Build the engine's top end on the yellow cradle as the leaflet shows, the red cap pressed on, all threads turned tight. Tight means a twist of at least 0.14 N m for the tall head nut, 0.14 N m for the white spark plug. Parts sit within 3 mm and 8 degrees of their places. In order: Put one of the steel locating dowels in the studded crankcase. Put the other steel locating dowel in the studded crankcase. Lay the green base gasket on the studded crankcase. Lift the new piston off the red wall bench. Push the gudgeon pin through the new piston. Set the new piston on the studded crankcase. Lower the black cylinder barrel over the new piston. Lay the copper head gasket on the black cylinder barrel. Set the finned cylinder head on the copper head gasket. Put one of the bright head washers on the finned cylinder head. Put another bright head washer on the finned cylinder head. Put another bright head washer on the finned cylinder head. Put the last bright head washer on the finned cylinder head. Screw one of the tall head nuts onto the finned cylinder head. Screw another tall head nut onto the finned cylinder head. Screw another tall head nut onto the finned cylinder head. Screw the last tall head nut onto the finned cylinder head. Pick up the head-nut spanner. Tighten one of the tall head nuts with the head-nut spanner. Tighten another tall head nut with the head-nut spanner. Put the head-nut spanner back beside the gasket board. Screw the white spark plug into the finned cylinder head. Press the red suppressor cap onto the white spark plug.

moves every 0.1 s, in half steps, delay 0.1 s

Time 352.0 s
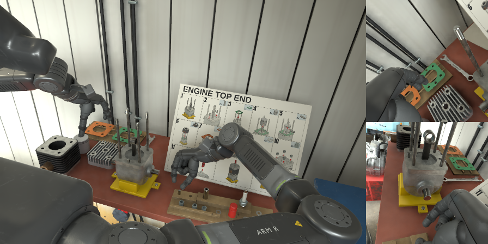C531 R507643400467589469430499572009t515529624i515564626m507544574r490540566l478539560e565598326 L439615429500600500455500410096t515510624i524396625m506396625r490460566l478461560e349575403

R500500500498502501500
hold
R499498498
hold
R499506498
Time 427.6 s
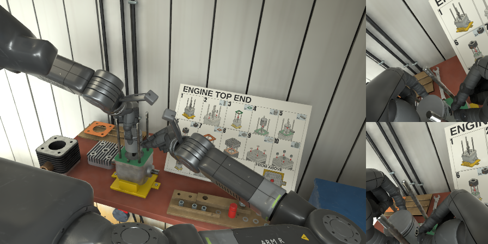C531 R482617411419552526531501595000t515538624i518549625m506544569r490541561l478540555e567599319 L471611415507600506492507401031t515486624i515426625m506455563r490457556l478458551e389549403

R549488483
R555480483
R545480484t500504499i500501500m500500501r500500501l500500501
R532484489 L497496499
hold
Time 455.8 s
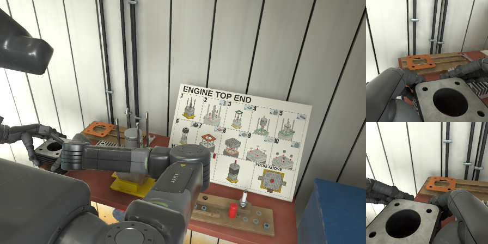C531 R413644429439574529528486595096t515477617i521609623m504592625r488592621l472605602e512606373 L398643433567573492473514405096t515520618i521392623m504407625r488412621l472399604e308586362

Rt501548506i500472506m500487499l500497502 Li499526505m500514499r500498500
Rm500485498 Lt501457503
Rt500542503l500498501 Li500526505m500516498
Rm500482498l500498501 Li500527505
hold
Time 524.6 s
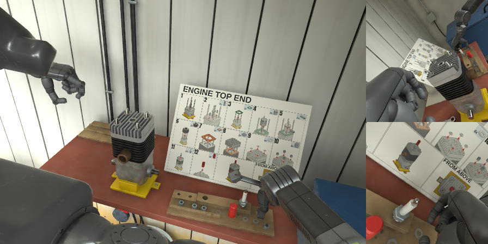C531 R565652384500600500533500594011t517528606i518565608m506543574r490540566l478539560e571588285 L428592424538593500407538498017t517476606i517431608m506457574r490459566l478461560e324577386

R500498500499502498500
hold
R497496499500500500500
hold
hold
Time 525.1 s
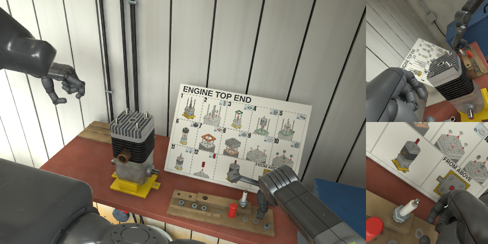C531 R565652385500600500534500594011t517528606i518565608m506543574r490540566l478539560e571588285 L428593424538593500407538498017t517476606i517431608m506457574r490459566l478461560e324577386

R499506498
R499514498
R499520496
R499520496
R499518498
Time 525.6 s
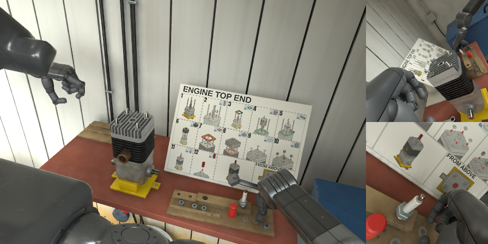C531 R565656384500600500534500594011t517528606i518565608m506543574r490540566l478539560e571589285 L428593424538593500407538498017t517476606i517431608m506457574r490459566l478461560e324577386

R497512499
hold
Ri500501500
hold
hold
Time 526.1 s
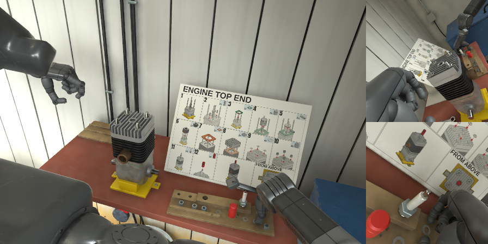C531 R565657384500600500534500594011t517528606i518565608m506543574r490540566l478539560e571589286 L428592424538593500407538498017t517476606i517431608m506457574r490459566l478461560e324577386

R499500498
R499502498t500503500i500498500
Rt500505500i500496500
hold
Ri500496501
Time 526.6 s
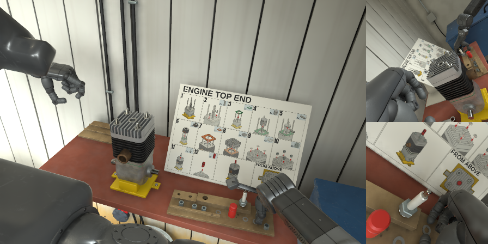C531 R565657384500600500534500594006t517532606i518563607m506543574r490540566l478539560e571589286 L428592424538593500407538498017t517476606i517431608m506457574r490459566l478461560e324577386

Ri500496501
R499502498500500500500t500501500i500496501
Rt500502500i500495500
R499502496i500498500
Rt500501499i500498499m500500499r500500499l501500499
Rt501502498i501497498m500500497r500500497l501500497
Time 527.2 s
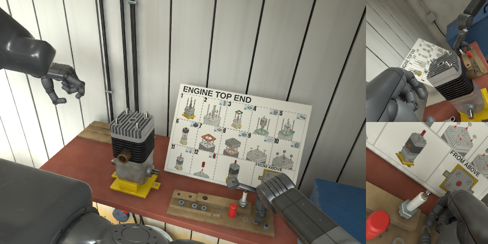C531 R565657384500600500534500594002t517534607i518559608m506543574r490540566l479539560e571589286 L428593424538593500407538498017t517476606i517431608m506457574r490459566l478461560e324577386

hold
Rt501504498i501496499m500500497r500500497l501500497
Rm500500497r500500497l500500497
hold
Rm500500497r500500497l500500498
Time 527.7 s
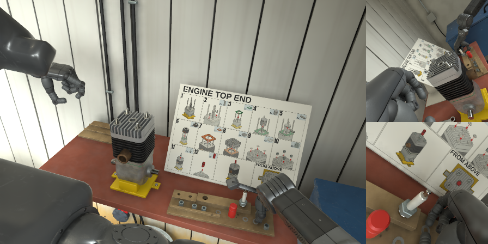C531 R565657384500600500534500594003t518533606i519559608m507543569r490540561l479539555e571589286 L428592424538593500407538498017t517476606i517431608m506457574r490459566l478461560e324577386

hold
R499498498t500504498m500500497r500501498l500501498
R499496498
R499492498
R499488498m500501498r500501499l500501499
R499482498
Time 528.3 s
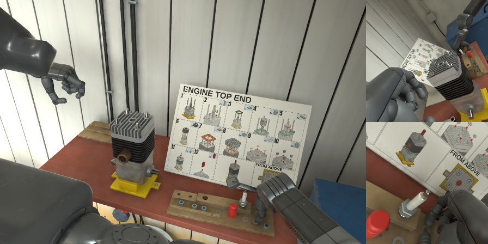C531 R565657384500600500534500594003t518533606i519559608m507543566r490541559l478540553e571589286 L428593424538593500407538498017t517476606i517431608m506457574r490459566l478461560e324577386

R499480498
R499478498
R498480501
R498486501
hold
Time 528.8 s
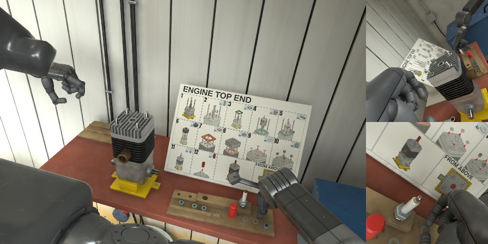C531 R565652384500600500534500594003t518534606i519559608m507544564r490541558l478541552e571588285 L428592424538593500407538498017t517476606i517431608m506457574r490459566l478461560e324577386

hold
R496488499500498500500
R492474501
R485452505499494498500
R478432510501492496500
